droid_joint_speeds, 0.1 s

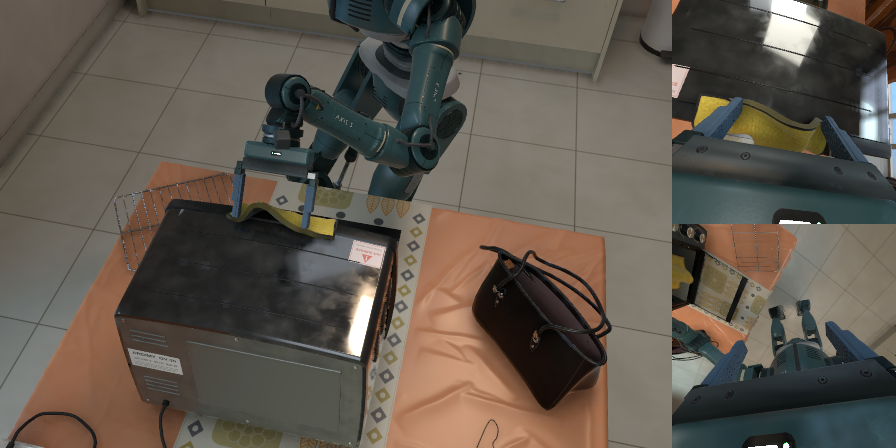R joints 154 0 -110 52 -28 115 -125, 351 1 1375, 0 0 -100, 0 -100 0, 110. L joints 57 43 -21 90 20 -107 47, 575 463 1080, 45 47 -76, 71 -70 -1, 110. Torso joints 389. Camera 980 1274 2041, -37 -56 -74, -84 54 2

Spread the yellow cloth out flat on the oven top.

[0.00, 0.00, 0.00, 0.01, 0.00, 0.00, 0.00, 0.00, 0.16, -0.03, -0.04, -0.41, -0.03, 0.25, -0.16, 0.00, 0.000]
